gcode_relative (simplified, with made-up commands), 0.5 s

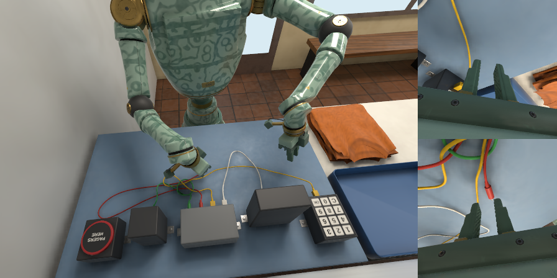R 483 -131 56, -16 29 -94, -87 -49 0, 23. L 554 200 85, 26 15 -95, -48 88 1, 23. Base. Camera 830 -195 709, -57 16 -80, 29 96 -2

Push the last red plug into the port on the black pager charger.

T1 G91 G1 X-5.5 Y-0.7 Z-20.7 A0.0 B0.0 C2.1 S21.6
